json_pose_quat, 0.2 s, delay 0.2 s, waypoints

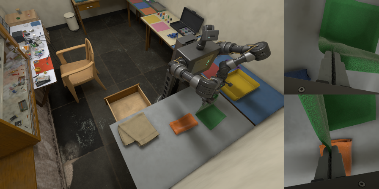R 394 -116 970, 10 1 -100, 99 9 10, 3. L 368 75 983, 29 3 -96, 9 -100 0, 3. Base. Camera 659 -918 2038, -49 28 -83, 49 87 1
{"right": {"position": [0.394, -0.116, 0.970], "rotation": [0.032, 0.674, 0.738, 0.036], "gripper": 0.003}, "left": {"position": [0.368, 0.075, 0.983], "rotation": [0.008, -0.988, -0.042, -0.147], "gripper": 0.003}, "base": [0.000, 0.000, 0.000]}

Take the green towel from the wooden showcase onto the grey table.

{"right": {"position": [0.373, -0.118, 0.954], "rotation": [0.023, 0.673, 0.738, 0.026], "gripper": 0.000}, "left": {"position": [0.347, 0.073, 0.967], "rotation": [0.008, -0.993, -0.044, -0.111], "gripper": 0.000}}
